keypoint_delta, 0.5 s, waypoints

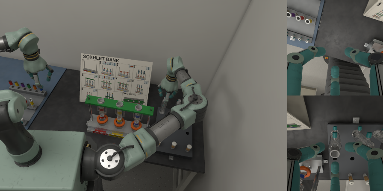R 213 845 760, 0 100 0, 78 0 -62, 46, tips 0 -31 147, 26 15 147, -26 15 147. L -426 738 714, 0 100 0, 76 0 66, 44, tips 0 30 147, 26 -15 147, -26 -15 147. Base. Camera 1008, 8 74 67, 99 -10 0

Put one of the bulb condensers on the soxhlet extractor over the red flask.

R500541500496500503503500498t500501500i500500500m500500500 L500500500503500503496500497t500500500i500500500m500500500 B500500500
